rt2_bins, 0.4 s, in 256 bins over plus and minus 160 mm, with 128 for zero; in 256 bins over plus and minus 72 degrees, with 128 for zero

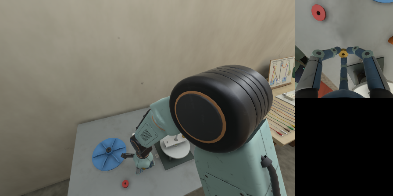R 321 189 61, 1 0 -100, 79 -61 1, 19, tips 0 -18 146, 14 8 146, -16 9 146. Base. Camera 58 200 721, 79 -9 -61, -12 -99 0

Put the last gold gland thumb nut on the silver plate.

0 147 96 183 128 128 183 247 128 128 128 128 128 128 128 128 128 128 128 128
